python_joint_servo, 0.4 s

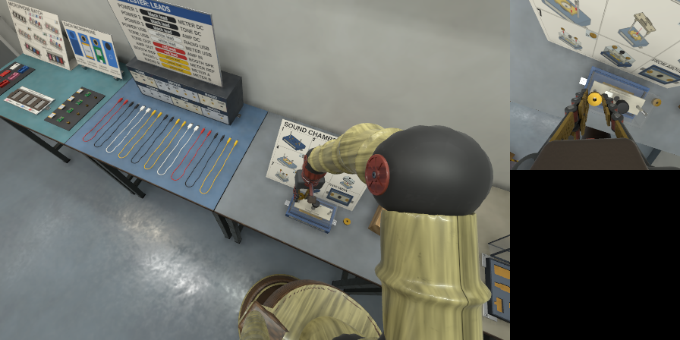R joints -38 12 42 99 0 27 1, 414 295 135, 0 0 -100, 60 -80 0, 27. Torso joints 314. Base. Camera 28 235 986, 38 29 -88, 61 -79 0
arm.servo_j([-0.655, 0.202, 0.738, 1.723, -0.001, 0.469, 0.011])
arm.gripper.move(0.027)
torso.move(0.314)
base.move(0.000, 0.000, 0.000)

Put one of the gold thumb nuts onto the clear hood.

arm.servo_j([-0.654, 0.206, 0.746, 1.726, 0.000, 0.454, 0.010])
arm.gripper.move(0.019)
